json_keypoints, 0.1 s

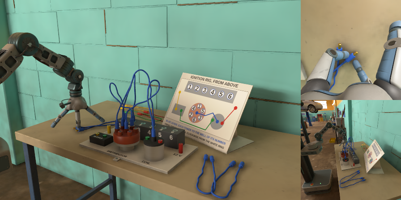R 590 150 6, 0 0 -100, 55 84 0, 22, tips 0 -20 158, 124 0 138, 0 20 157, -125 0 138. Base. Camera -203 -1076 529, 71 65 -27, 67 -74 -2
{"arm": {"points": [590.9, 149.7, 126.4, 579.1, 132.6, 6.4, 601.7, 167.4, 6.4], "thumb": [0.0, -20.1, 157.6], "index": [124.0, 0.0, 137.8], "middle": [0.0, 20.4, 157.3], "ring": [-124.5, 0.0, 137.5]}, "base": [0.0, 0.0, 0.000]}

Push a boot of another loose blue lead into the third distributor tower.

{"arm": {"points": [591.0, 149.7, 126.4, 581.2, 135.7, 6.4, 599.7, 164.3, 6.4], "thumb": [0.0, -15.2, 157.6], "index": [124.2, 0.0, 137.6], "middle": [0.0, 15.8, 157.3], "ring": [-124.4, 0.0, 137.6]}}
